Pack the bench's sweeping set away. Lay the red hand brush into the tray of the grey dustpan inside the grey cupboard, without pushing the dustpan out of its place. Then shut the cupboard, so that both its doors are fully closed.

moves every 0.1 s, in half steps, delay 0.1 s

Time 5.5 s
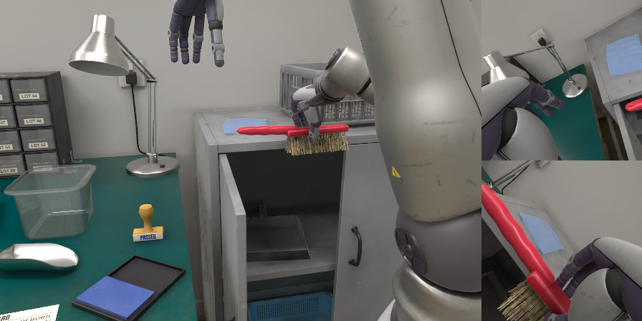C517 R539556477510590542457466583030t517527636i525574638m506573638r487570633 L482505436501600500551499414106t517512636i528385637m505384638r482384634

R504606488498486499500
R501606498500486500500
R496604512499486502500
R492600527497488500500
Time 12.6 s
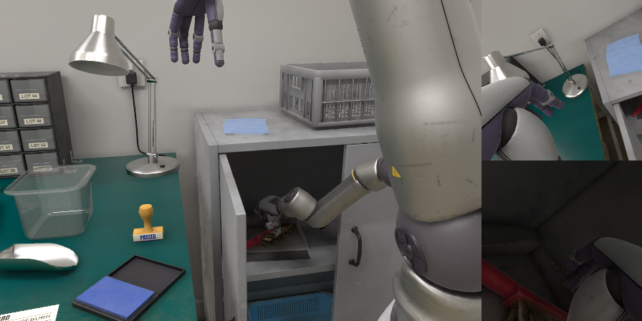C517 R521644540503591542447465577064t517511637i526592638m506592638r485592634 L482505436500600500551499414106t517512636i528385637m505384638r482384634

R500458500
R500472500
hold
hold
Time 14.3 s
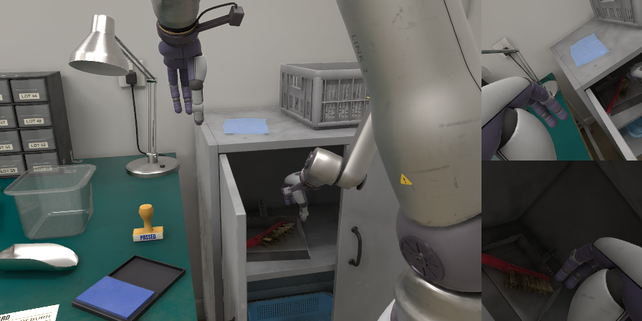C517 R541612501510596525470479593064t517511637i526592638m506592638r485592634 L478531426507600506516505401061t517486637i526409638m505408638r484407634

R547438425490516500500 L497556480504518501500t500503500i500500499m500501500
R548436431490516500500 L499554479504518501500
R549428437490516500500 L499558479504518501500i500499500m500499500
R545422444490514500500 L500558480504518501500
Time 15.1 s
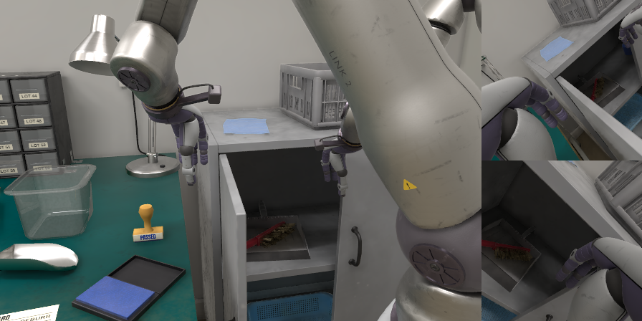C517 R561580476510599510491491599064t517511637i526592638m506592638r485592634 L478556418508599512489513401064t517489637i526408638m506408638r484407634

R547402508491512505500 L502564474508518503500
R546408523492512507500 L504564475509518502500
R541412532493510510500 L504560478509516502500
R542420534494510508500 L505552481508514503500
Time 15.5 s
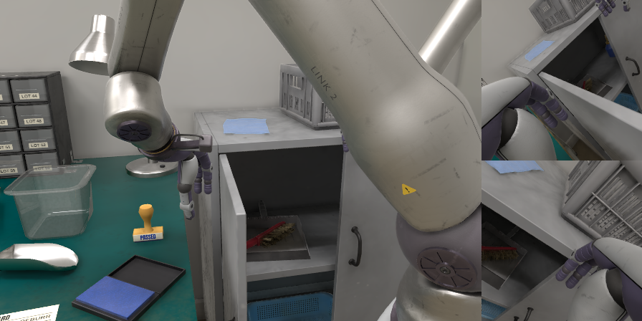C517 R571559479505600503500497600064t517511637i526592638m506592638r485592634 L478570413509598518477519405064t517489637i526408638m506408638r484407634

R532436530495508506500 L504540485506512502500
R521458521496506505500 L503528490504508501500
R511480511 L502514494
hold
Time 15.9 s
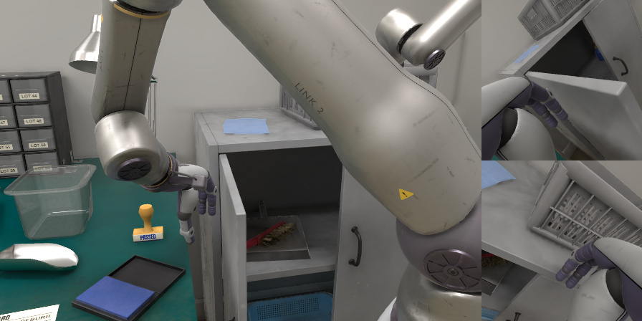C517 R577547484499600500506500600064t517511637i526592638m505592638r485592634 L479577410509597521469523408064t517489637i526408638m505408638r484407634

hold
hold
L516500502
L534500506
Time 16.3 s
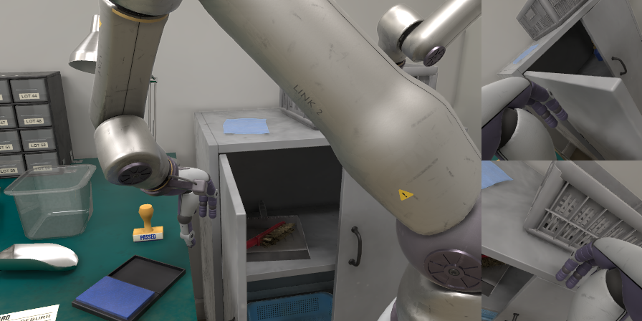C517 R577547484500600500506500600064t517511637i526592638m505592638r485592634 L481578410509597521470523408064t517489637i526408638m505408638r484407634

L550502508500502500500
L561504509500504500500
L579504518501508498500
L589504528501510498500
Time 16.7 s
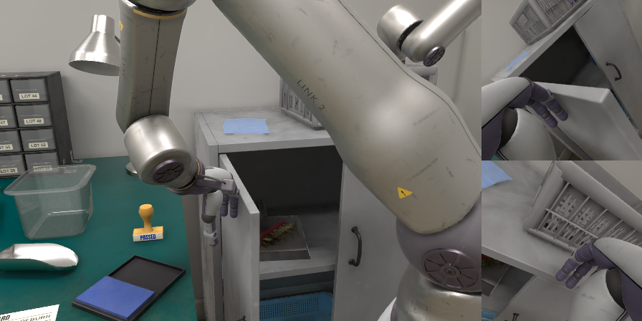C517 R577547484500600500506500600064t517511637i526592638m506592638r485592634 L494578413510597521467523408064t517489637i526409638m505408638r484407634

L595506540501510496500
L591506549501510496500
L585506557502510497500
L582506563502508497500
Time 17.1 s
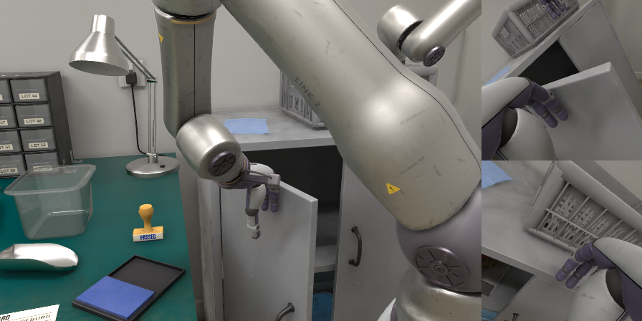C517 R577547484500600500506500600064t517511637i526592638m505592638r485592634 L514580423513597521461524411064t517489637i526408638m506408638r484407634

L578506570502506497500
L572506573504504495500
L569506578
L561504582504498498500
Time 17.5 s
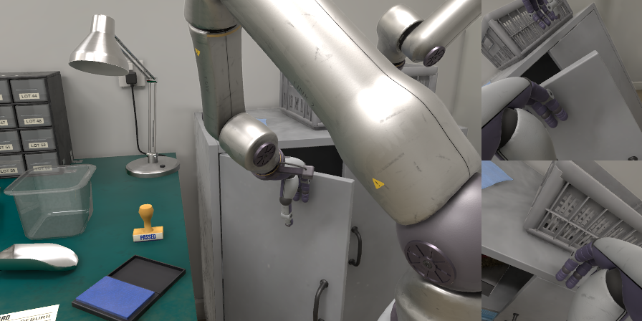C517 R577547484500600500506500600064t517511637i526592638m505592638r485592634 L530581438516596521458526413064t517489637i526408638m505408638r484407634

L554504587504496501500
L548506592504494501500
L541506597504492501500
L531506594506492499500
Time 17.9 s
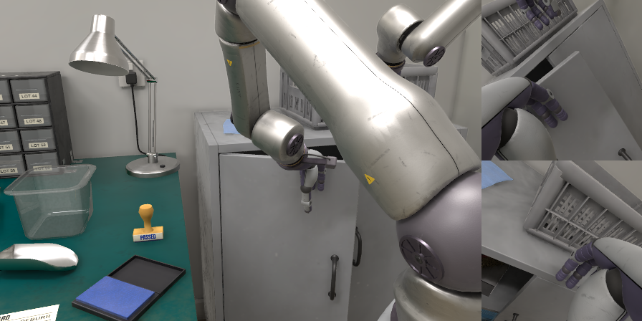C517 R577547484500600500506500600064t517511637i526592638m506592638r485592634 L541583458514596523462527412064t517489637i526408638m506408638r484407634

L521504581504492501500
L512504570504492501500
L505502549504494501500
L500500536504496501500
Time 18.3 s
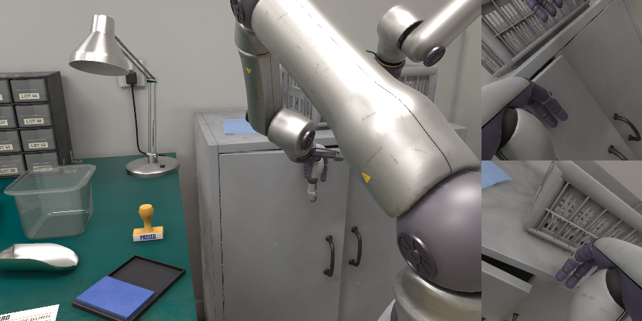C517 R577547484500600500506500600064t517511637i526592638m505592638r485592634 L545584473513596526466529411064t517489637i526408638m505408638r484407634

L498500529504496501500
L498502526
L498500516
hold
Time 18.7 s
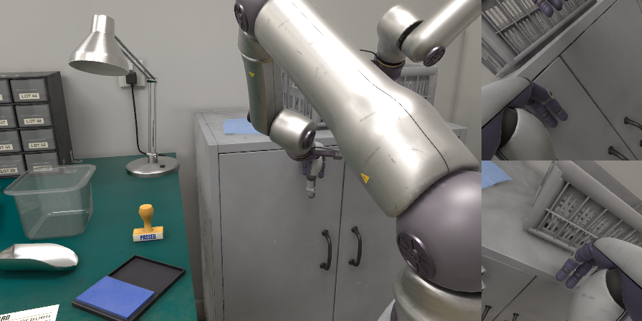C517 R577547484500600500506500600064t517511637i526592638m505592638r485592634 L545584478512595528467530410064t517489637i526408638m505408638r484407634

hold
hold
L503490490t500506500i501494500m500494500r499494500
L505480476t500511500i501490500m500490500r499490500
L509468459m500491500
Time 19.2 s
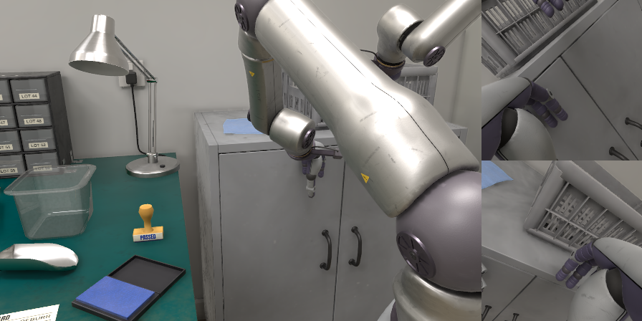C517 R577547484500600500506500600064t517511637i526592638m506592638r485592634 L545582477512595528468531410071t517492637i526405638m506405638r484404634

L510458447
L514454443
L514456445
L511464456
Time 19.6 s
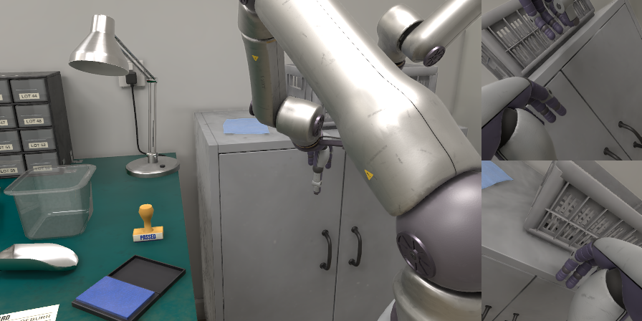C517 R577547484500600500506500600064t517511637i526592638m506592638r485592634 L547573466512595528468531411085t517499637i527399638m506398638r484398634

L507478468
L505490484
hold
hold
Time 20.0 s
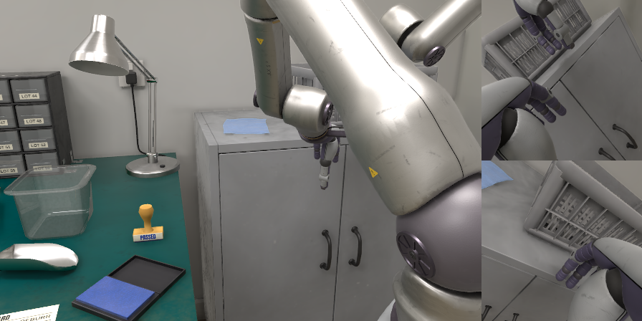C517 R577547484500600500506500600064t517511637i526592638m506592638r485592634 L549569460512595528468531411085t517500637i527399638m505398638r484398634

hold
hold
hold
hold
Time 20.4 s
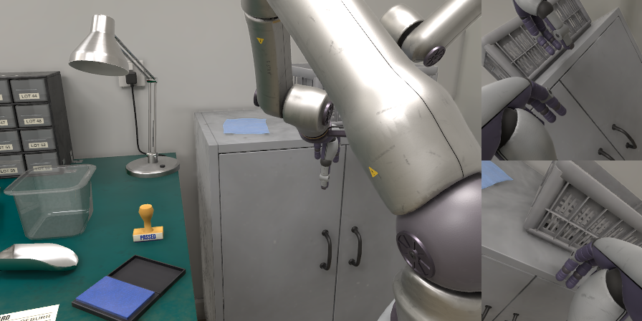C517 R577547484500600500506500600064t517511637i526592638m506592638r485592634 L549569460512595528468531410085t517500637i527399638m506398638r484398634

hold
hold
hold
hold
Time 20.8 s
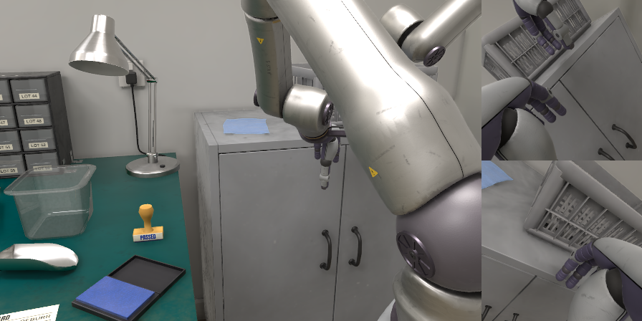C517 R577547484500600500506500600064t517511637i526592638m506592638r485592634 L549569460512595528468531410085t517500637i527399638m505398638r484398634

done
